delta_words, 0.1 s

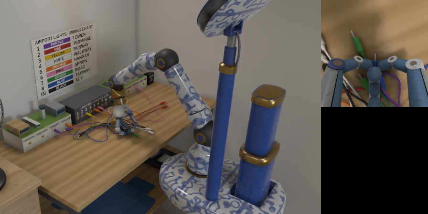R -127 958 1544, 21 95 -25, -98 20 -4, 16, tips 0 -13 134, 12 9 132, 18 -10 95. Base. Camera 960, 2 46 89, 100 -4 0

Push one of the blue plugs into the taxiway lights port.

R right 3 up 1 near 6 cw 2 close 15t500504497i497496498m500500500 B500500500
